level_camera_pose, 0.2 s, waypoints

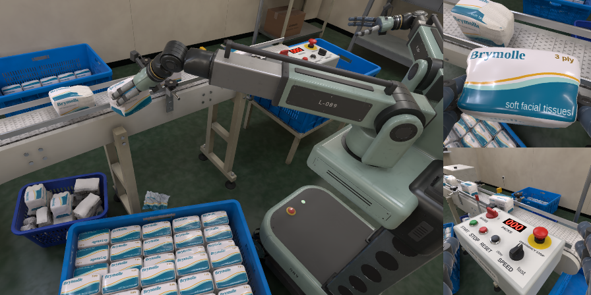R 640 388 1240, -95 28 14, 14 -2 99, 126, tips 0 -75 146, 12 74 147, -12 74 147. L -232 499 736, -60 72 34, 54 5 84, 101, tips 0 61 145, 12 -57 147, -12 -56 146. Camera 1389, 7 69 72, 99 -11 0
R660597560405528514514498599126t500500500i500500500m500500500 L442625434440572534554505584101t500500500i500500500m500500500

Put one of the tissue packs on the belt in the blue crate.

L449627420436573525542505591086t500494501i500503500m500504500
